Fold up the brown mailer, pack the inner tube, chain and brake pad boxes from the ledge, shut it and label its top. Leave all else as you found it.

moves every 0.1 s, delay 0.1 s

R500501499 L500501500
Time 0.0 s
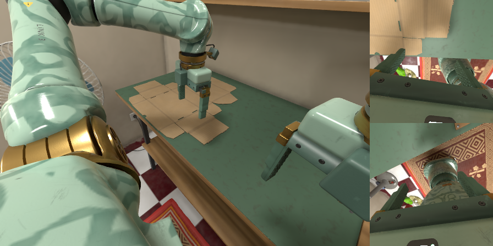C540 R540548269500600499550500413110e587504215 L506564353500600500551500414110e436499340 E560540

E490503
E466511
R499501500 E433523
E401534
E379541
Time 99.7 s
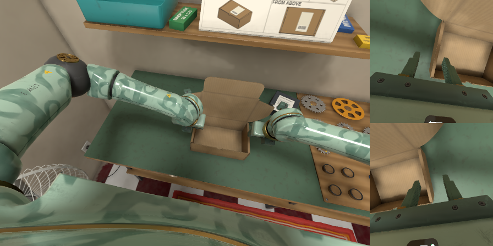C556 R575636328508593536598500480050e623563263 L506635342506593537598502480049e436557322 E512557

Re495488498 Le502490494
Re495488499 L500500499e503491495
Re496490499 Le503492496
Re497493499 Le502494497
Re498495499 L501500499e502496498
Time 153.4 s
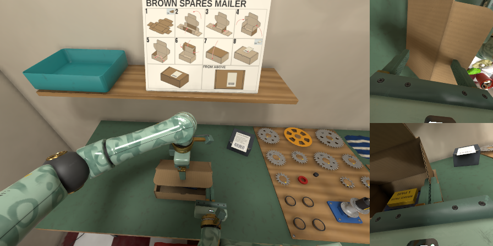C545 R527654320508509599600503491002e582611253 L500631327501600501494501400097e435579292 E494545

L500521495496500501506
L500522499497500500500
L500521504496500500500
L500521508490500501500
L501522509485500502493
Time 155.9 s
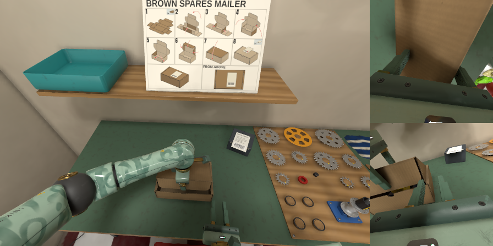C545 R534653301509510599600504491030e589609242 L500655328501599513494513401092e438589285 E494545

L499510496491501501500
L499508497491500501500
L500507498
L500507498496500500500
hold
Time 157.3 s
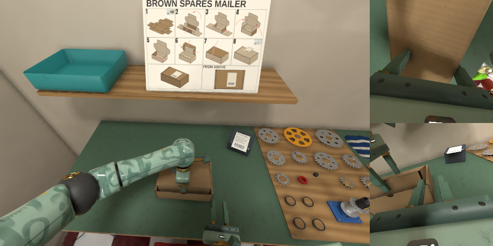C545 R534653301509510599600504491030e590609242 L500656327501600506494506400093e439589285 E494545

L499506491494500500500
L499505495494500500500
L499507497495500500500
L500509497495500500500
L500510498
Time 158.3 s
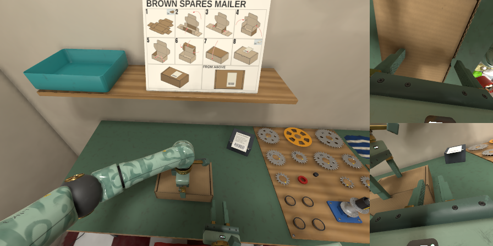C545 R534653301509510599600504491030e590609242 L500660324500600500494500400109e441589284 E494545

R510500520493498487507e514494518 L499497498
R520499539486497475514e525487533 L497486499497500500465
R524499545484496471500e525483536 L489478508
R524499544484496470506e520482534 L478476515499500500460
R524498543484496469500e516482534 L469477520500500500460
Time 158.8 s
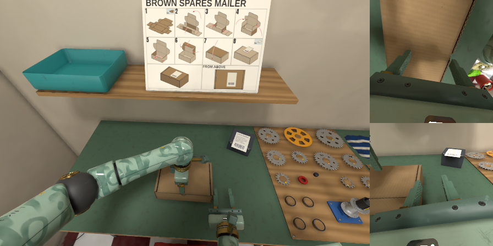C545 R542653317511525596594467498050e599603256 L496653326500600498494499400062e435586286 E494545

R524498543484496469505e512483533 L465479523501500500467
R525498544484497470500e508483532 L464480525502501500500
R525498544484497470500e504483531 L467481524
R525498542484496470500e501483530 L480489514
R526497542484496470500e498484530 L493497504
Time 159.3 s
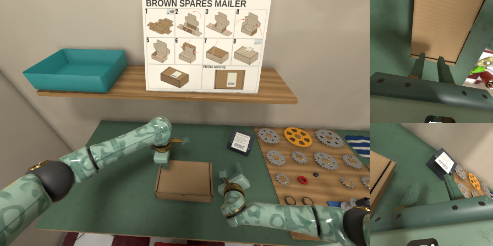C545 R556651341524542587560423521055e603594274 L478641338501600501493501400028e424580289 E494545

R526496542484497470500e494485530
R524496539485497472500e491486528
R514498524491498483500
hold
hold
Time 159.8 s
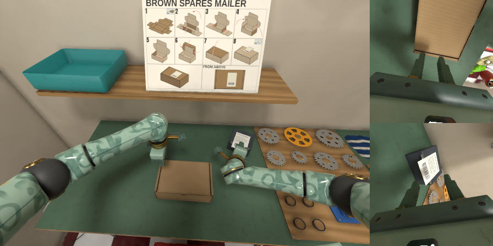C545 R567649359540547579521412542055e599588285 L478641338501600500493500400028e424580289 E494545

hold
hold
hold
hold
R499501499
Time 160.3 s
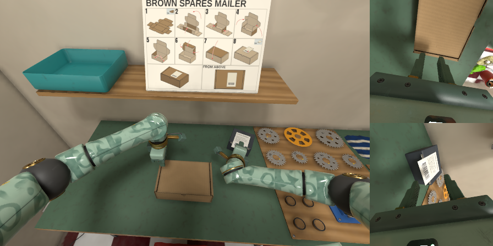C545 R567649359540547579521412542055e599588285 L478641338501600500493500400028e424580289 E494545

hold
hold
hold
R505511506
R510520514
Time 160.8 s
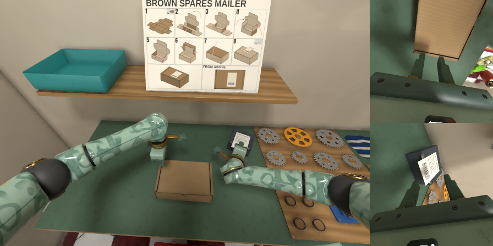C545 R567651360540547579521412542055e599589286 L478641338501600500493500400028e424580289 E494545

R511519516
R509515515
R508513514
R508509513
R504505508
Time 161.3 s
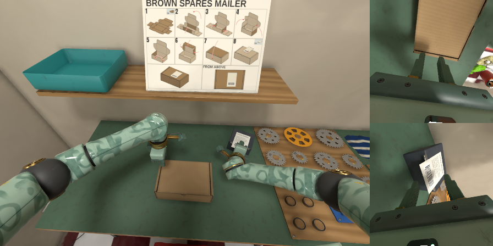C545 R572659369540547579521412542055e594589289 L478641338501600500493500400028e424580289 E494545

R501502503
R500501500500501500500
R500501499500501500460
R500501499500500500460
R500501500500500500460
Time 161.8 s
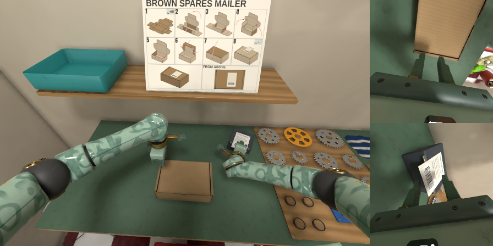C545 R573659369541547578521412542016e593589289 L478641338501600500493500400028e424580289 E494545

R500501500500500500484
hold
hold
hold
hold
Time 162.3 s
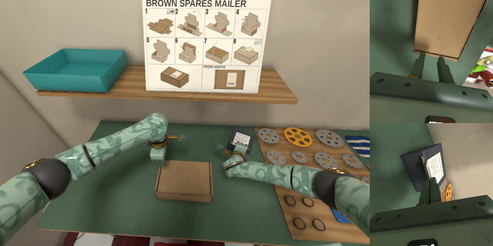C545 R573659370541546579521411541000e593589289 L478641338501600500493500400028e424580289 E494545

R499494498
R498484497
R497475494e517489500
R496471491e518488499
R493469489
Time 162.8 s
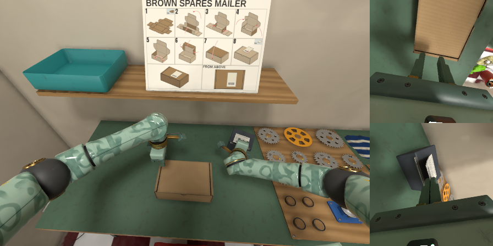C545 R572649367540547578521412542000e599585288 L478640338501600500493500400028e424580289 E494545

R488470487
R477478482500499500500
R465488478500498500500
R456495475501497500500e482515498
R451498473500496499500e477517498
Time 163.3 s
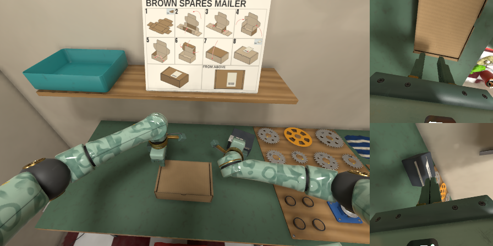C545 R557638357538548580521412543000e598588286 L478641338501600500493500400028e424580289 E494545

R451497472500495499500e476518496
R452495470500493500500e478517494
R452492469500491500500e481514494
R452492469499489500500e482512495
R452495470499487500500e482510497
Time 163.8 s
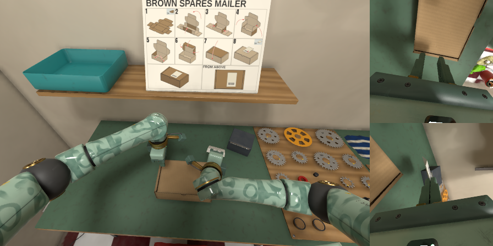C545 R530634340525549584513413547000e586597283 L478641338501600500493500400028e424580289 E494545

R451500471499486500500e479509498
R450505472499487501500e475508499
R453508475499489501500e474507499
R471506484500493500500
R491503494
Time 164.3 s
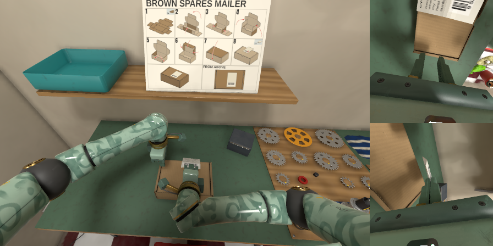C545 R506636327507550587503413550000e575601282 L478641338501600500493500400028e425580289 E494545

hold
hold
R500501500
hold
R500507500499499500500
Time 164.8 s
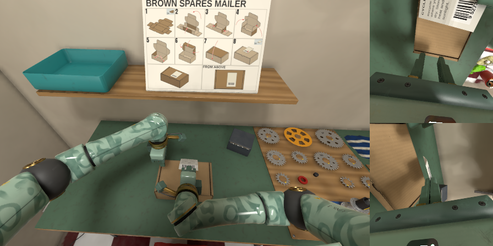C545 R506636326506550587503413550000e574601282 L478641338501600500493500400028e424580289 E494545

R502517499499498501500
R502523496
R500523493
R499521490 L509505499
R499520489 L527511497500499500500
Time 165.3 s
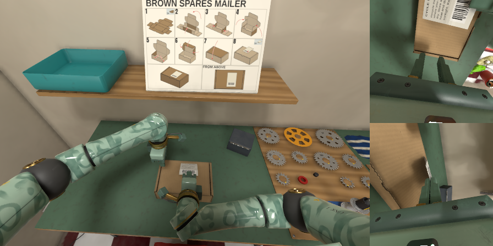C545 R506646324505550586503414550000e574602280 L480641338501600500493500400028e426580289 E494545

R500520491e496503497 L540515496
R501520492e495502498 L543516496
R500517493 L541516495
R499514494 L539517495
R499511496 L531519496
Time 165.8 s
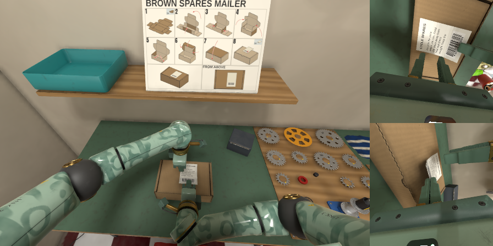C545 R506656320505550586503413550000e572604278 L501650336500600500494500400028e447582290 E494545

L517522497
L506522498
L501518499
L500514499
L501511499
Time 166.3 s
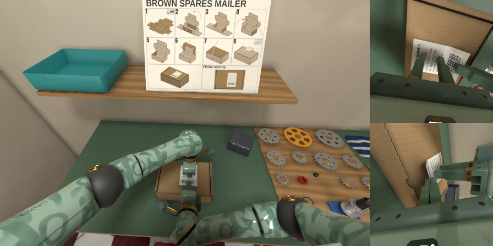C545 R506657320505550586503414550000e571604278 L506659335500600500494500400028e456584287 E494545

L500510499
hold
L500510499499500500500
hold
hold
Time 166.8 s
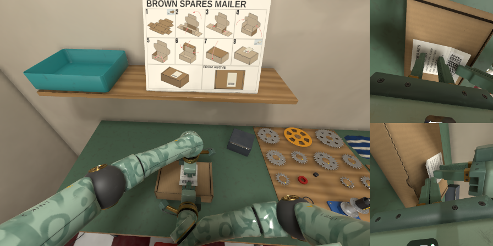C545 R506657320505550586503414550000e571604278 L506659336499600501494501400027e457583288 E494545

R500499500500500500513
R500497499
R499495492
R500492484500499500506
R507490484499497500500
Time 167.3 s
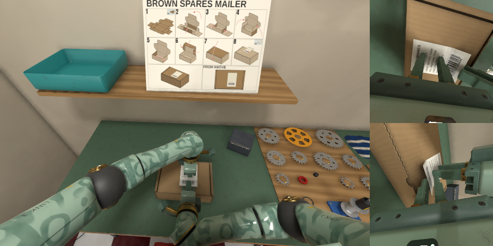C545 R506654317504550586502414550019e572605277 L506659336499600501494501400027e457583288 E494545

R515490487498495500511 L500507498
R523489488496493500500e535489506 L500496497
R530489488495491500510e543481510 L500485494
R533488488495489500500e546475510 L499483486
R531488488496490500500e543473508 L498490478
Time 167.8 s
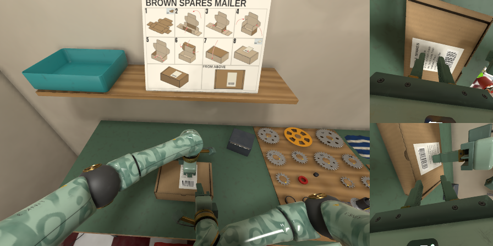C545 R519647309491557582494418557040e592597279 L506654332500600501494501400028e450584287 E494545

R519494492497494500500 L498502479
L498511485
L499515492
L500513497
L500511499
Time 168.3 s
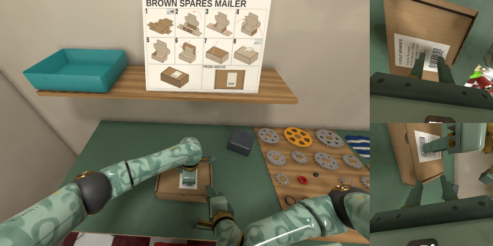C545 R524646307487559579491420559040e599593280 L505658326500600500494500400028e448588285 E494545

L500509500
L500506500
R500501500 L500505500
hold
hold
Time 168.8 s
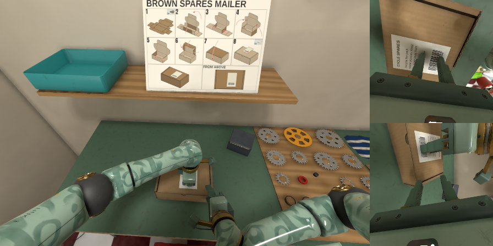C545 R524645307487559580491419559040e599593280 L505660326500600501494501400028e448588285 E494545

hold
hold
R501501501
R501502502
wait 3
L500506500
L500508500
hold
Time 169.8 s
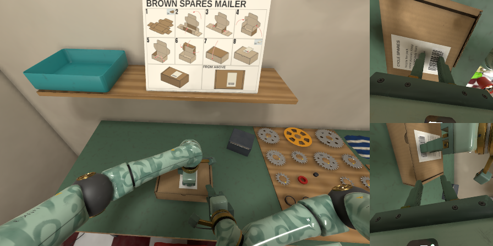C545 R524646307487559580491419559040e599593281 L505660326499600501494501400027e448588285 E494545

hold
hold
R520489504500500500520 L500494500
R540477508500500500540 L499480500499500499503
R547472509e545459498 L496470500500499499500
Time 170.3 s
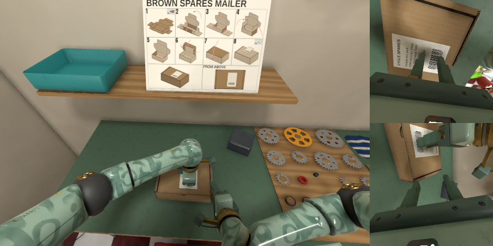C545 R533640309487559579491420559080e607587279 L505655326500600501494501400029e446587285 E494545

R544474507e541458496 L488471499501498500514
R527484504501500500500 L473475500502497500500
L461479500504496499512
L455480500505495499500
L453481500505494500512
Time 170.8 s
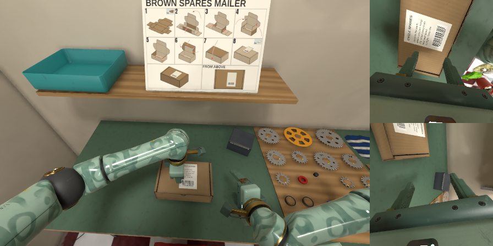C545 R545633311487559580491419558080e619575278 L490641325501600507501507400055e426585286 E494545

L453481500505494500500
L454481500504495499513
L454481500504495500500
L456482500505495500500
L472489500503497500500
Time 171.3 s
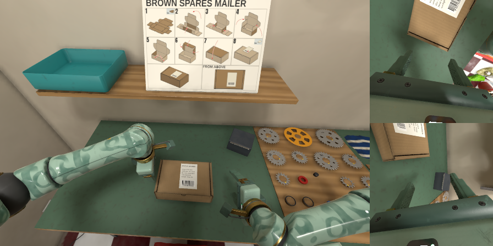C545 R545633311487559580491419558080e619575278 L466630325501598517511517402080e403579279 E494545

hold
R501501500
hold
hold
L499501499
